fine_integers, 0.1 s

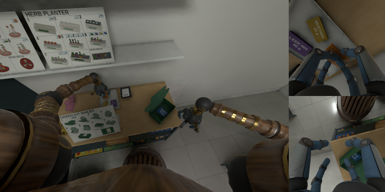R 408 -300 212, 0 0 -100, 71 71 0, 80, tips 0 -50 179, 50 0 179, 0 50 179, -50 0 179. L 722 527 53, 0 0 -100, -39 92 0, 54, tips 0 30 179, 8 0 164, 0 -44 182, -7 0 164. Base. Head 5 55. Camera 110 7 965, 57 5 -82, 9 -100 0
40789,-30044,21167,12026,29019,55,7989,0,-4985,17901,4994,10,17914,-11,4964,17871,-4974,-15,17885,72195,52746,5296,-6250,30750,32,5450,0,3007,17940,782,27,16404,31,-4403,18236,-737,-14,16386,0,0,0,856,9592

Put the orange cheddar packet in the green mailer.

40730,-30045,21172,12027,29019,75,7949,0,-4995,17841,5002,10,17908,-11,4973,17865,-4984,-15,17879,71815,51689,8224,-7268,30542,44,4015,0,3293,17951,279,26,16025,30,-3679,18078,-241,-13,16007,-1,13,0,853,9593
